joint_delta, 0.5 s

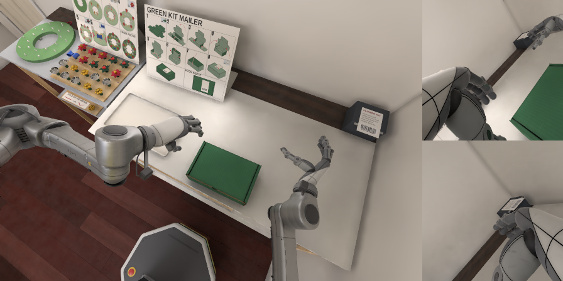R joints 14 31 -22 89 -28 -23 145, 740 -296 132, 75 62 -24, 64 -77 0, 104, tips 8 -16 130, 25 118 131, 6 119 132, -12 119 129. L joints 48 45 -68 130 12 -73 70, 564 42 178, 24 -11 -96, -87 41 -26, 66, tips 12 -10 134, 25 -92 135, 6 -92 135, -11 -93 131. Torso joints 812. Base. Camera 388 -160 728, 35 23 -91, 46 -89 -4

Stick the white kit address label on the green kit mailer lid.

R493504501517499494500500t500499500i500500500 L498502499514494489504499t501500499i500500500m500500500r500501500 B571480495
